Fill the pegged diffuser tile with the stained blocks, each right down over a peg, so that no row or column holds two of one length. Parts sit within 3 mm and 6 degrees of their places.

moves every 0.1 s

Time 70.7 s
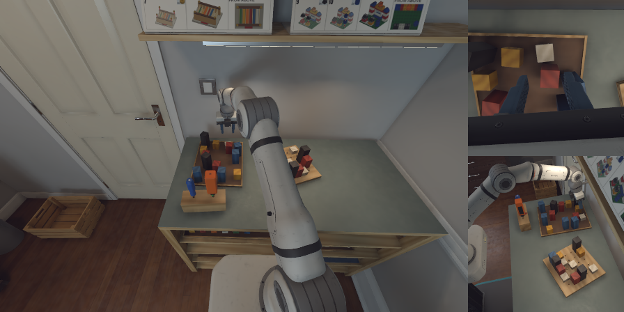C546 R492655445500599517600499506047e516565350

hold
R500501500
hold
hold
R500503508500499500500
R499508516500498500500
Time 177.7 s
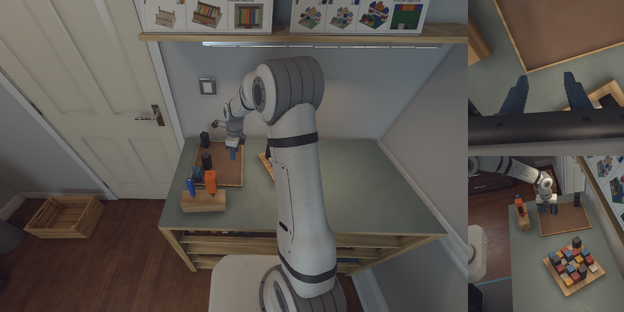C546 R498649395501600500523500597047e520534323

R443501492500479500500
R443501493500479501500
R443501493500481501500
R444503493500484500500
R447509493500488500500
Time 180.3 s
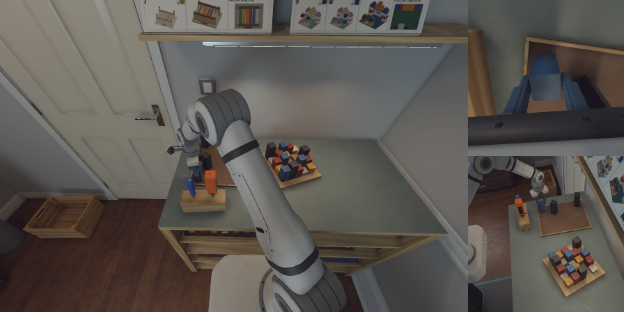C546 R455672390500600500481500598037e494551331

hold
hold
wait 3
R500489500
R500478500
R502467500
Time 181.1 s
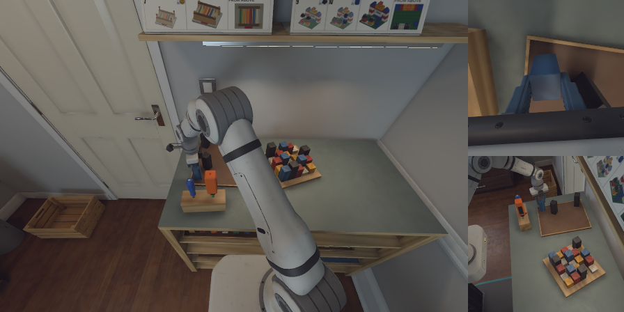C546 R455666390500600500481500598036e495549329

R507464501
R521464506500502500500
R536468510500505500500
R548475513499510500500
R554482514499514500500
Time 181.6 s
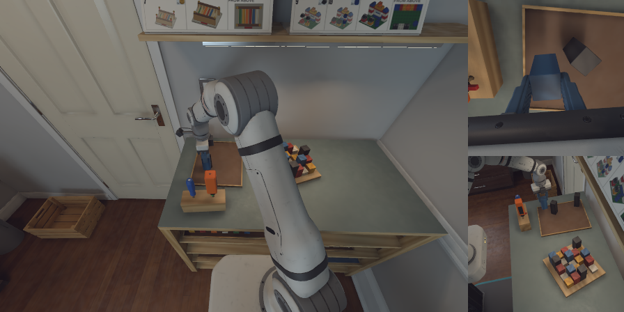C546 R470651394500600500491500600036e505540325

R556487516500518499500
R557489516500520499500
R557489516500521500500
R557489515500521500500
R557489515500521499500
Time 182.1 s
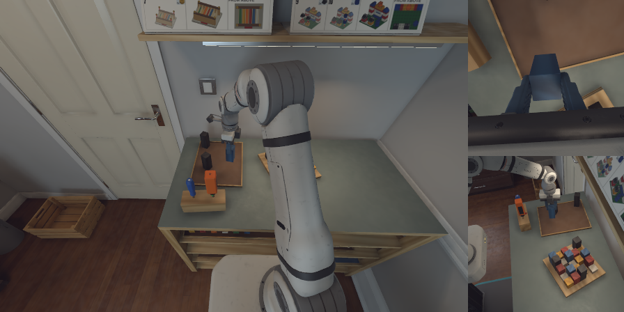C546 R499645402500600500526500597036e520536326

R557489515500521499500
R557490516500521500500
R557489516500521500500
R557489516500521499500
R556489516500521499500
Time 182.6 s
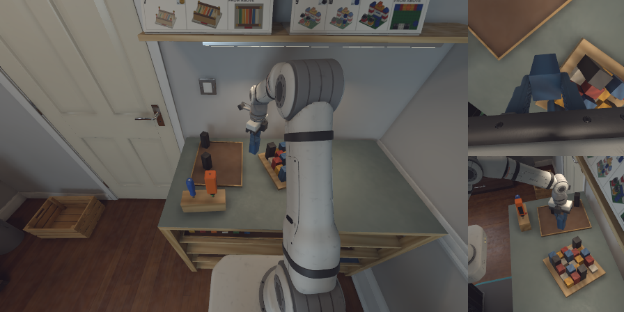C546 R528640410500600499560500580036e533536328

R556489516500521500500
R557489515501521500500
R557489515501520499500
R557489515500520499500
R556489516500521500500
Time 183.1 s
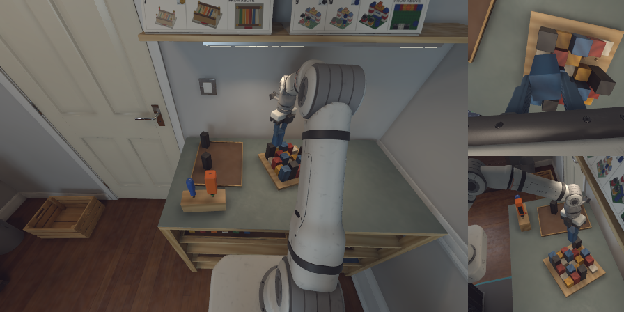C546 R557634418500600500584500554036e545539332

R557490516500520500500
R557491516500517500500
R556494515500513499500
R551502514500508499500
R544510512500504499500
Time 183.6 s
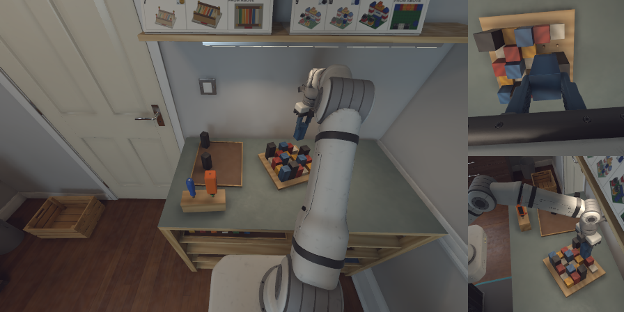C546 R584633426500600499595500532036e558548338

R528516508
R514517504
R503511501
hold
hold
hold
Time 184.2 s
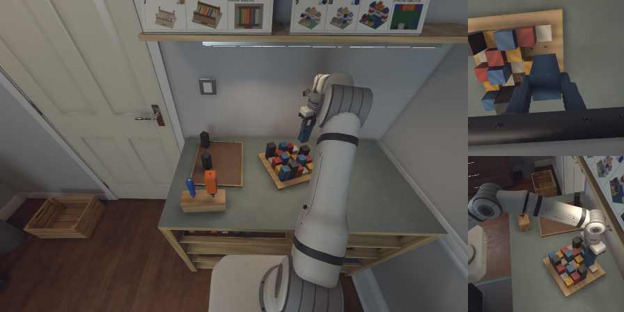C546 R590638427501600500595499532036e563553342

R499502500
R499505500501500500500
R499510500
R499513499
R500516499
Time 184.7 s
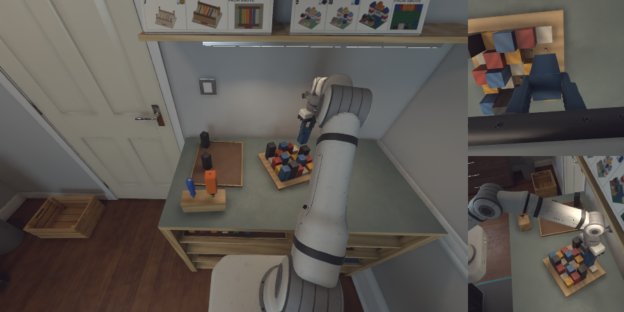C546 R590642427501600500595499532036e563554342

R500516500
R500516500
R500516500
R500516499
R501516499
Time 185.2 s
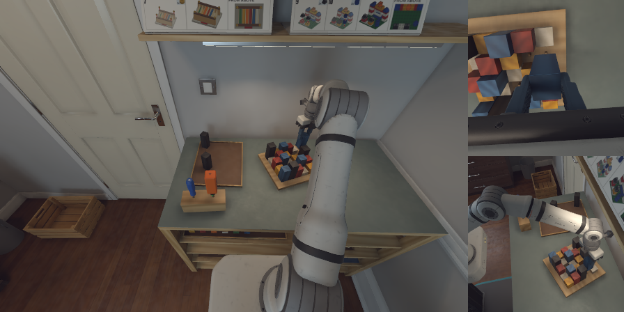C546 R590650427501600500595499532036e563556344

R501517500
R500517501
R500516500
R500516499
R500516499
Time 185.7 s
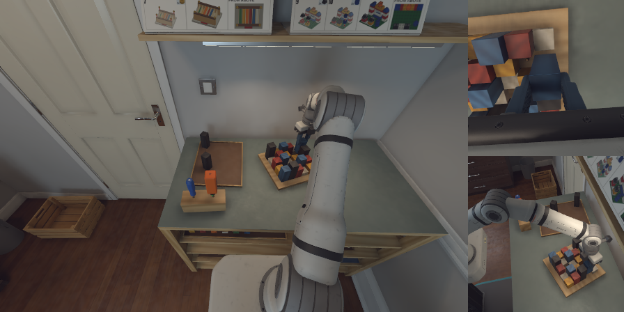C546 R590659427501600500595499532036e564560346

R500516499
R500516500
R500515500
R500514500
R500510500
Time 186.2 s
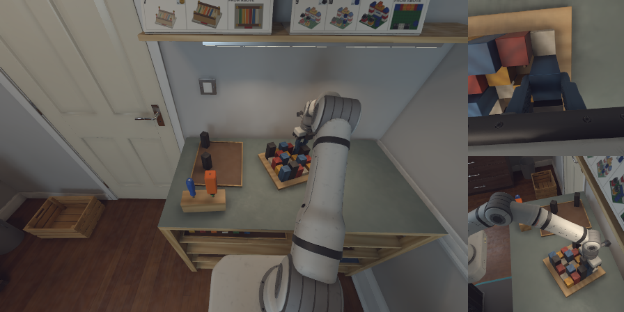C546 R590667427501600500595499532036e565563348

R500506500
hold
hold
R500501500500500500511
hold
hold
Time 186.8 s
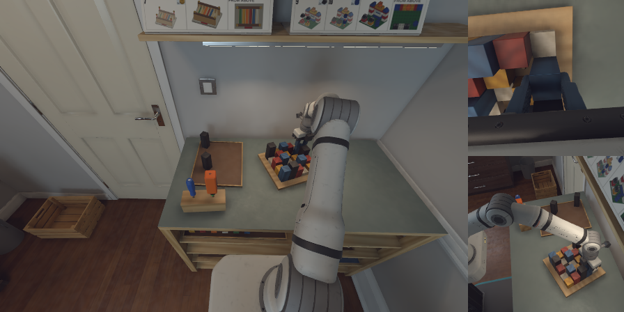C546 R590668427501600500595499532037e565564349

hold
hold
R500499499
R500494499
R500485500
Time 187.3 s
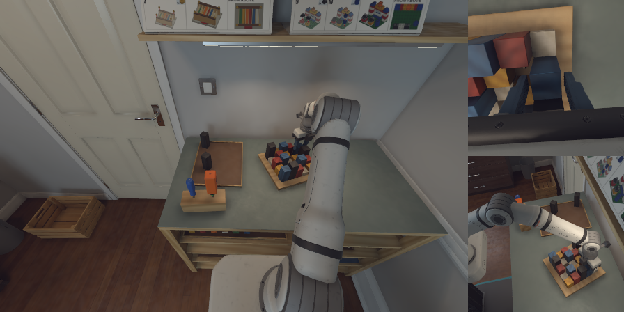C546 R590667427501600500595499532047e565564348

R500474500
R499466500
R492465500
R480467502500499500500
R466474505501497501500
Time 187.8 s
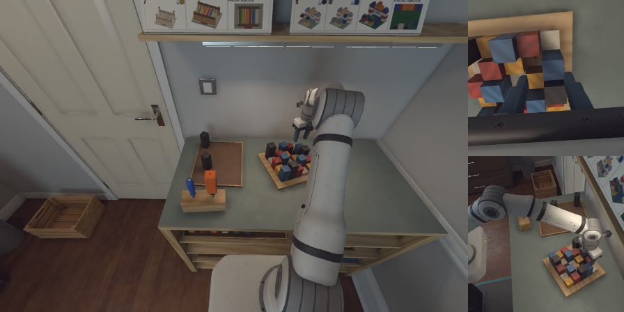C546 R585651428501600501594499533047e562557345

R453481508502494501500
R445489509503491501500
R442494510504488502500
R442497510504487503500
R443498511504487503500
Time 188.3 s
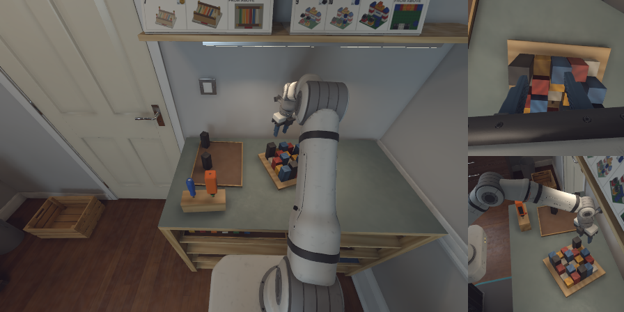C546 R557647433497600506587499549047e549552343

R442498510504487503500
R441498510504487503500
R442498509504487503500
R442498510504487504500
R441498510504487504500
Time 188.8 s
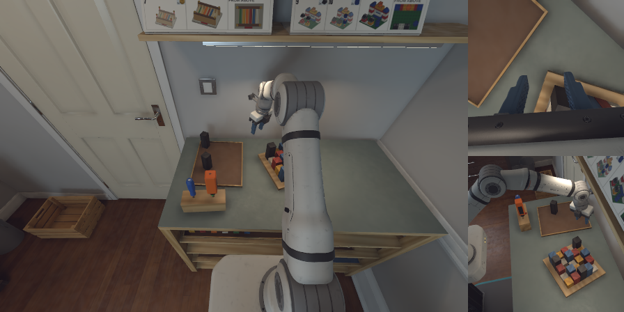C546 R527646438490599512574500568047e537552344

R441497510504486504500
R442497509504486504500
R442497509504487504500
R442498509503487505500
R441498509503487505500
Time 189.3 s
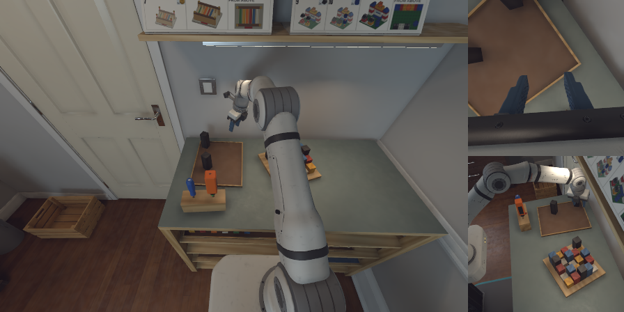C546 R498645443480597514556500583047e526557347

R442499509503487504500
R441500508502489504500
R445506508501492503500
R451514508501496502500
R465519506501498501500
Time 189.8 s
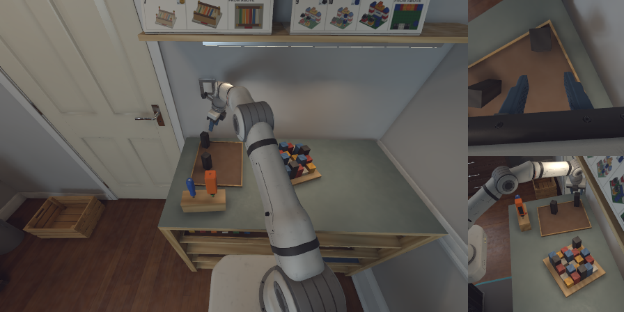C546 R470649447474596513543500590047e513569352

R480520503
R494515501
hold
R500501500
hold
hold
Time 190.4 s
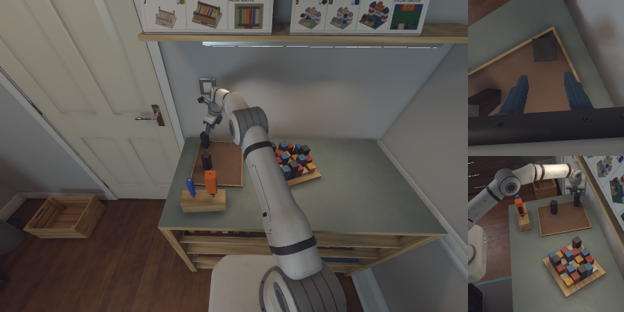C546 R467654448473595513543499590047e510574354

R493502503
R485505507
R477513511
R476518512
R482522508
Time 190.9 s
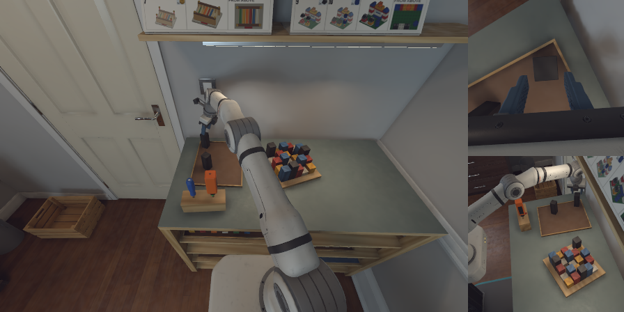C546 R459658451473596513543500590047e506587357

R491521504
R498517501
R500512500
R500507500
hold
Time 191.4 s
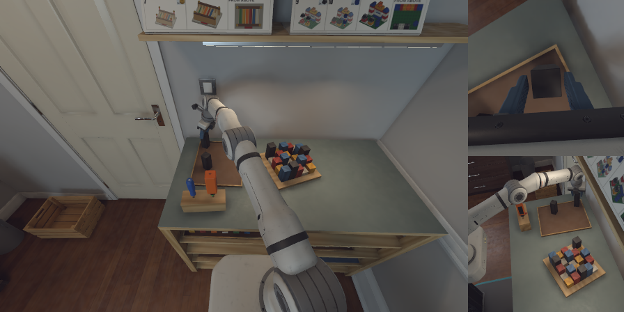C546 R457666452473595513543500590047e505594358

hold
hold
R500499500500500500481
hold
hold
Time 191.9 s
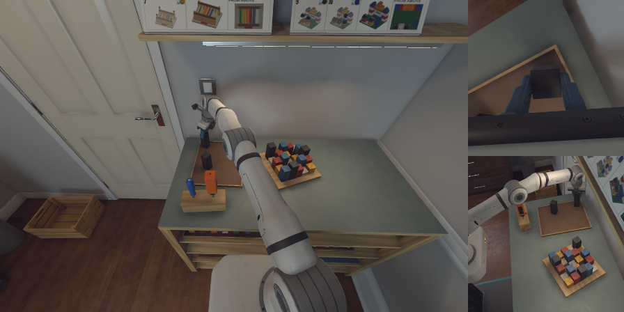C546 R457666452473595513543500590037e505595358

hold
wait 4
R500490499
R501480499
R502469499
R505465498
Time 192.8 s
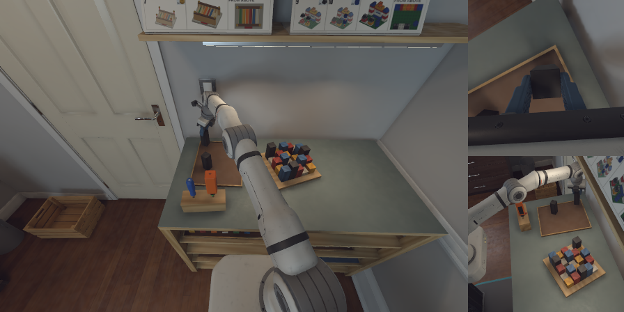C546 R457660452473595513543499590036e505591358

R517463495
R531466489500502500500
R544471486500505500500
R550477484500508500500
R553483484499510500500
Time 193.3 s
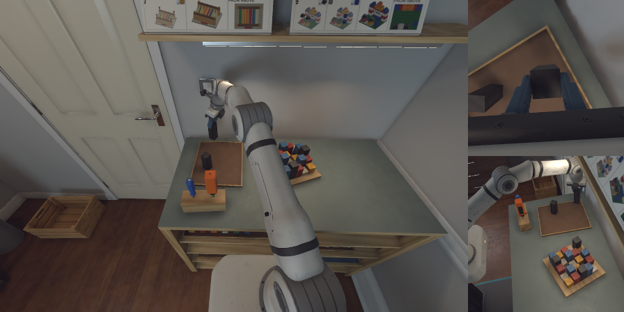C546 R473644448474595515548499588036e514567351

R554485484499511500500
R554486483500512500500
R554487483500512500500
R554487483500512500500
R554487484500512499500
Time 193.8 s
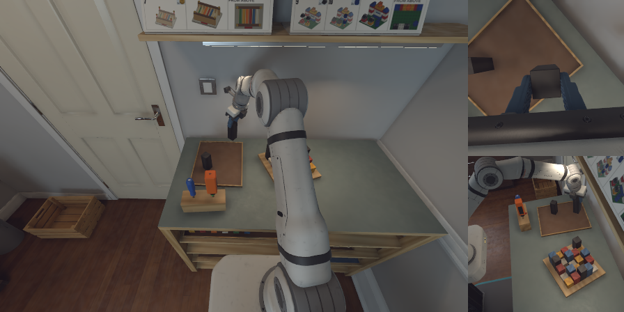C546 R501637439477595520565500576036e527548340

R554487484499512499500
R554487484499512500500
R554487484500512500500
R554487484500512500500
R554486483500512499500
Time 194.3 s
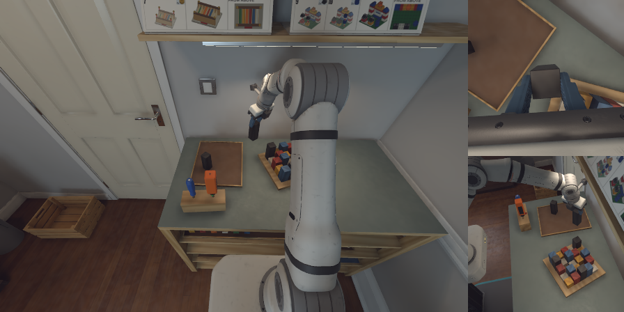C546 R528631431482595525580500560036e539537330

R555487484500512499500
R555487484500512500500
R554487483499512500500
R554487483499512500500
R554487483500512500500
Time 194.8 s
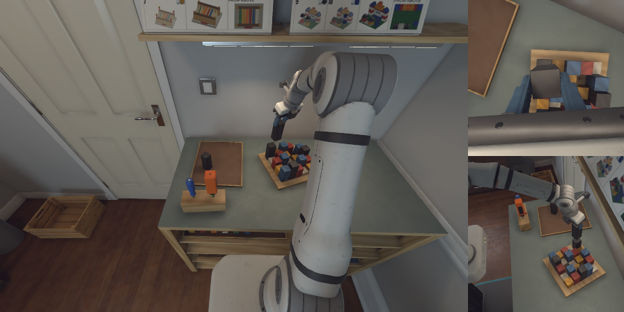C546 R556624423487595528591500542036e548531321

R554489484500510500500
R554492484500507499500
R548501485500504499500
R540508487
R525514492
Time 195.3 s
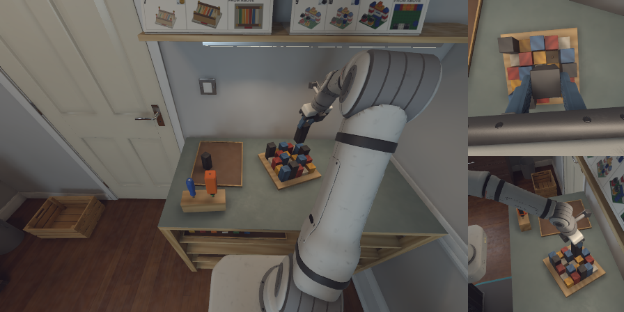C546 R581623415491595529595500532036e557530317

R512516497
R503512500
hold
hold
hold
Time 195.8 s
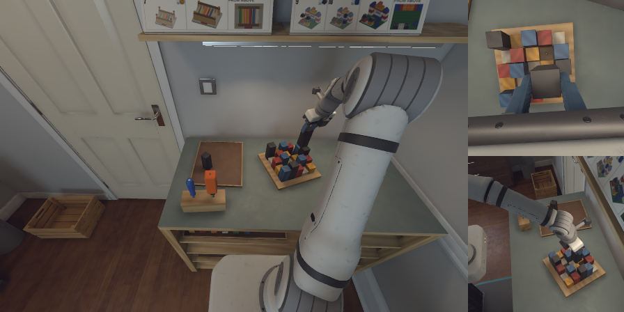C546 R584627414491595529595499532036e559531318

hold
R497501508
R493504516
R491510524
R491516526
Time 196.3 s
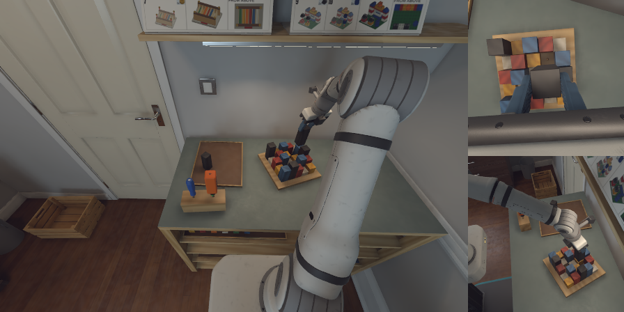C546 R582629420491595529595499532036e559534322

R494518518
R497519508
R499517501
R500517499
R500517499
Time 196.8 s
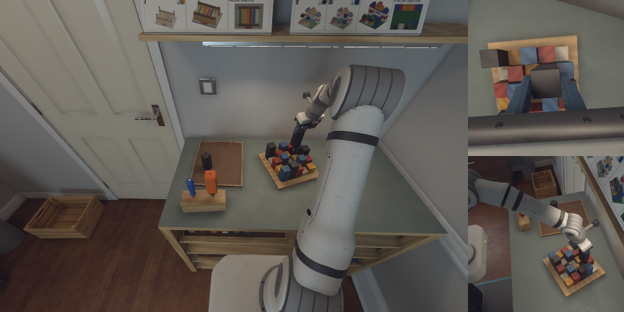C546 R580638424491595529595499532036e559539329

R500517500
R500516500
R501516500
R501516501
R501516501
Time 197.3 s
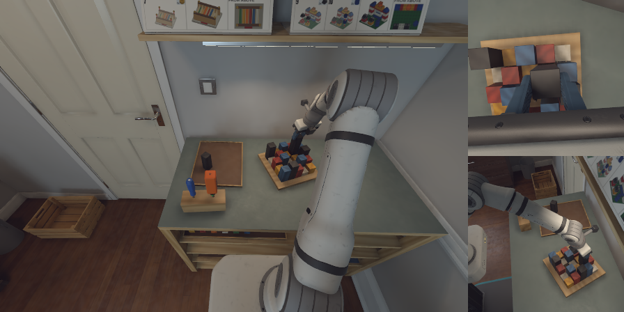C546 R581647424491595529595499532036e561542332

R500517501
R500517499
R500516499
R500516499
R499517500
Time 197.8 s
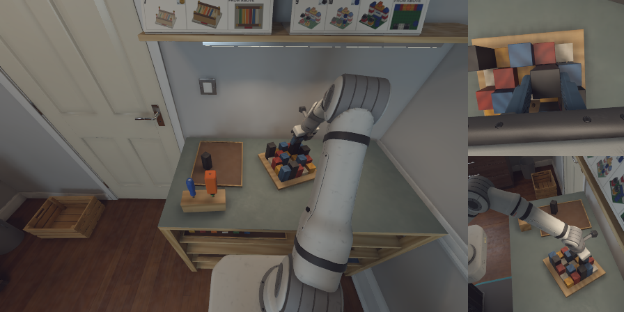C546 R581656424491595529595499532036e562545335

R499516500
R500513500
R501510500
R500506500
hold
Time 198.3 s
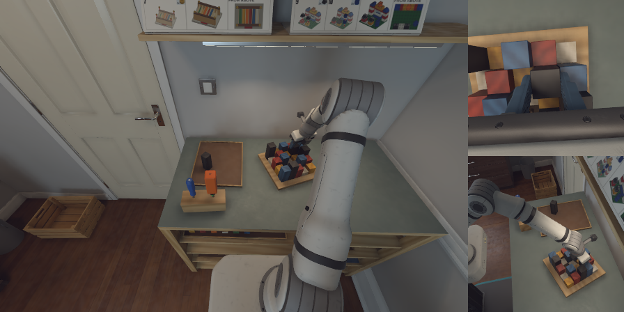C546 R581662424491595529595499532036e563548337

hold
R500500499500501500511
hold
R500500500500500500500
hold
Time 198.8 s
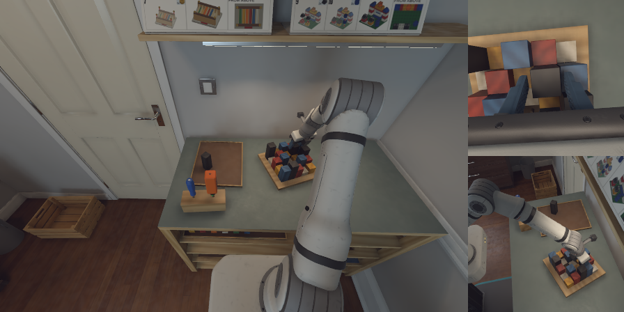C546 R581662424491595529595499531047e562548337

R500495500
R500486499
R496476499
R488470498
R474473496499499500500
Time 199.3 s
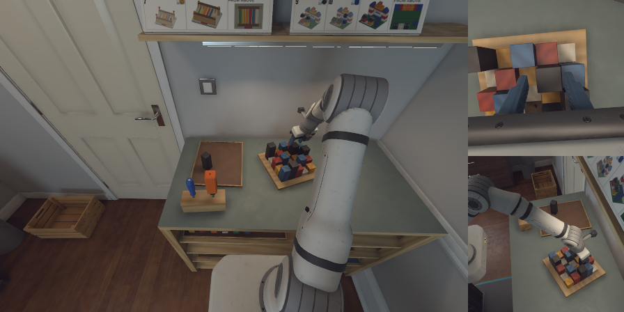C546 R579654424491595529595499531047e560544334

R458480494498497499500
R447489493497494499500
R443495493496492499500
R443500492495490498500
R443500492495490498500
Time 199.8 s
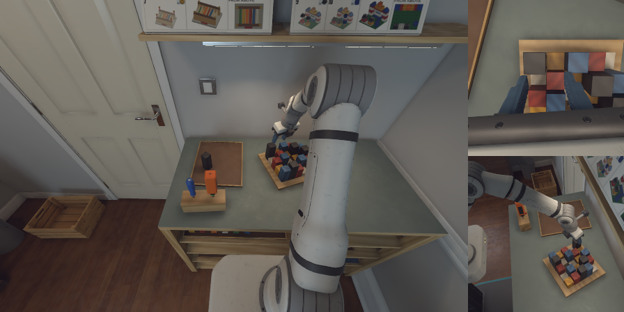C546 R554648421491597523591499542047e548538331

R443501492495490498500
R443501492495490498500
R443501492495490498500
R443501492496490498500
R444501492496490497500
